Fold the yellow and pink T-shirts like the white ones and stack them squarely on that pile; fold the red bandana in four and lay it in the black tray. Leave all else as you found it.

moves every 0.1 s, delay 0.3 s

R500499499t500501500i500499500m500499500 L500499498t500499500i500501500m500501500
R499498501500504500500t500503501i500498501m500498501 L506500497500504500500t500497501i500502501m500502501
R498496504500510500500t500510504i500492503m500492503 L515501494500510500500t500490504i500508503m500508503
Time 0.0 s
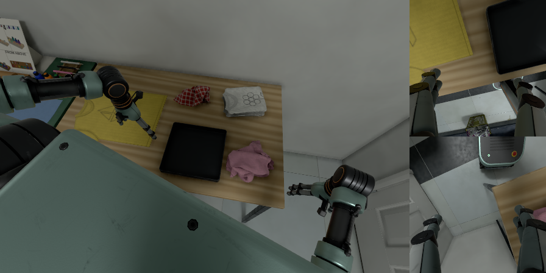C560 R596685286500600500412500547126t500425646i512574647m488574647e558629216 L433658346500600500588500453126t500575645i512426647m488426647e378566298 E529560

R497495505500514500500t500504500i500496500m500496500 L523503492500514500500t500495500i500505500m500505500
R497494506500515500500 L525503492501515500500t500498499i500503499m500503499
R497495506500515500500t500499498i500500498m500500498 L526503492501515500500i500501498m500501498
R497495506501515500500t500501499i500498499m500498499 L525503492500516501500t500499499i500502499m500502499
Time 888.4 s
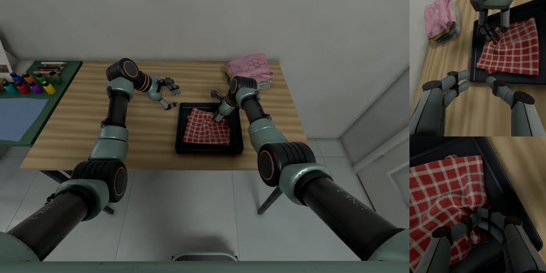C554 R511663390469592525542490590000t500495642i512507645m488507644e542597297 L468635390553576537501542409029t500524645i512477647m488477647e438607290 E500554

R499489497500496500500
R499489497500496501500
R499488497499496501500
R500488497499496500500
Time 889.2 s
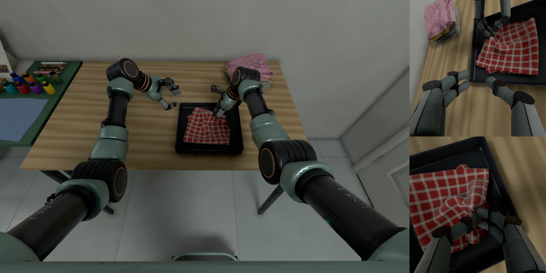C554 R510655389466592520532491594000t500495642i512507645m488506644e543596298 L468635390553576537501542409029t500524645i512477647m488477647e438607290 E500554

R499485493500496500500
R499485493499496500500
R498486492499496500500
R499486492500496501500
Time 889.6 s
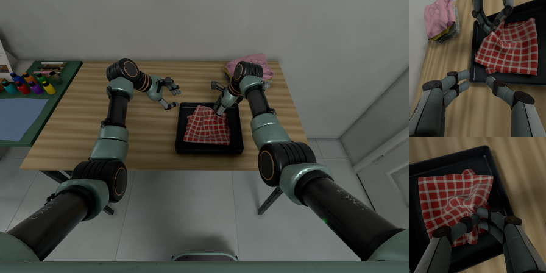C554 R510650388464591519528491596000t500495642i512507645m488506644e543598297 L468635390553576537501542409029t500524645i512477647m488477647e438607290 E500554

R499488491500496501500
R499488492500496500500
R499488491500496500500
R499489490500496500500
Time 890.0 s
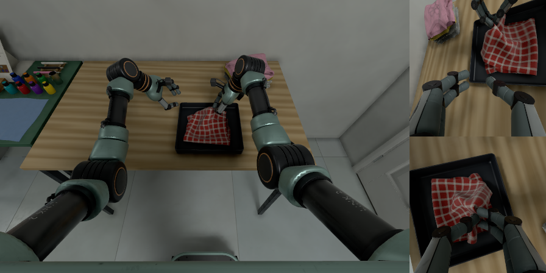C554 R509644384462591516522492597000t500495642i512507645m488506644e542599296 L468635390553576537501542409029t500524645i512477647m488477647e438607290 E500554

R499489489500496501500
R499489490500496501500
R500489489500496500500
R500490488500496500500
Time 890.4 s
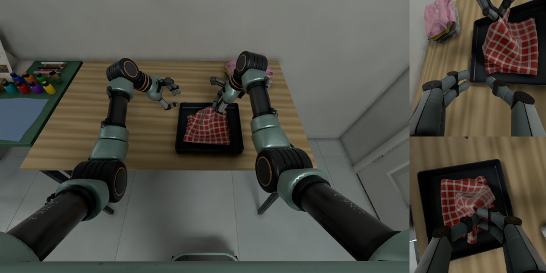C554 R509640381462591514516492598000t500495642i512507645m488506644e541600295 L468635390553576537501542409029t500524645i512477647m488477647e438607290 E500554

R499490488500496500500
R499490488500496500500
R499491487499496500500
R499492487499496500500
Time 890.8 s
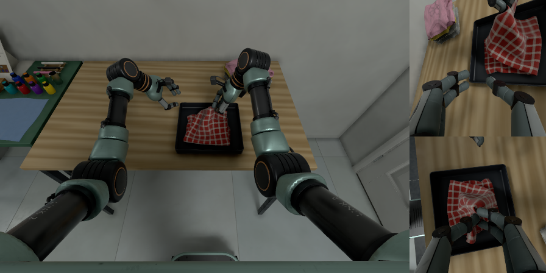C554 R508636377460591512510491599000t500495642i512506645m488506644e541602293 L468635390553576537501542409029t500524645i512477647m488477647e438607290 E500554

R500494491500497500500
Rt500519489
hold
hold
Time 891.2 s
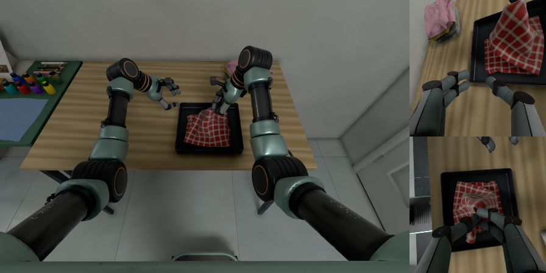C554 R508632372460591509505492600000t500495642i512506645m488506644e539604291 L468635390553576537501542409029t500524645i512477647m488477647e438607290 E500554

hold
R500499499
hold
hold
